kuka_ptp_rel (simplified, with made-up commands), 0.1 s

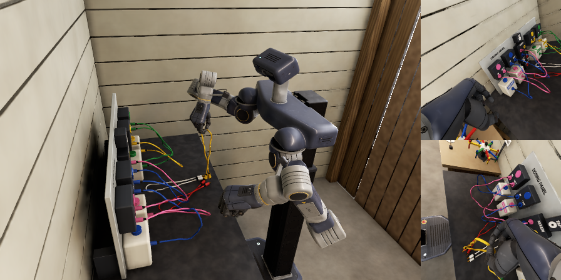R joints 44 102 -48 114 111 -107 36, 312 -124 362, -25 -22 -94, 68 65 -33, 0, tips 18 37 107, 20 53 108, 6 44 65, -10 42 57, -21 41 52. L joints 88 80 -34 84 108 -105 -20, 367 439 406, 12 -25 -96, -88 43 -22, 12, tips 15 -28 124, 16 -66 125, 6 -44 75, -10 -40 66, -21 -39 59. Torso joints 601. Base. Camera 589 1036 1014, -22 -83 -51, -97 24 2

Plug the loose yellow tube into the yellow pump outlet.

R: PTP_REL {A1 1.50, A2 -0.44, A3 0.63, A4 -0.40, A5 0.28, A6 -1.31, A7 -0.93}
L: PTP_REL {A1 -0.01, A2 -0.01, A3 -0.01, A4 -0.05, A5 -0.02, A6 0.00, A7 -0.05}
L: GRIP(12.3)
